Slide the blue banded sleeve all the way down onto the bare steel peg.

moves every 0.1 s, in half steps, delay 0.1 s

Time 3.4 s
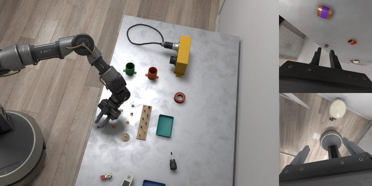C561 R349825340500600500408500460110e288728358 L471885416449569449571500429028e453797478

L499514496
L500508498
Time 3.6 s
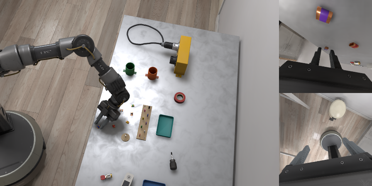C561 R349825340500600500408500460110e288728358 L470888416449569449571500429028e454797477

L500504500
L500502500
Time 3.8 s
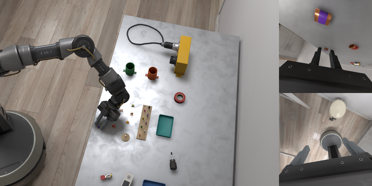C561 R349825340500600500408500460110e288728358 L470888416449569449571500429028e454798476

hold
hold
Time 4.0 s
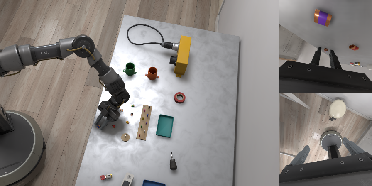C561 R349825340500600500408500460110e288728358 L470889416449569449571500429028e454798476

hold
L500500500500500500472
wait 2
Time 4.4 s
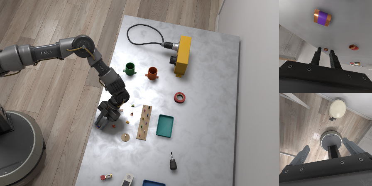C561 R349825340500600500408500460110e288728358 L470889416449569449571500429028e454798476

hold
hold
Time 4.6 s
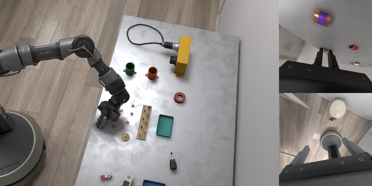C561 R349825340500600500408500460110e288728358 L471889416449569449571500429013e454798476

hold
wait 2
L500490500
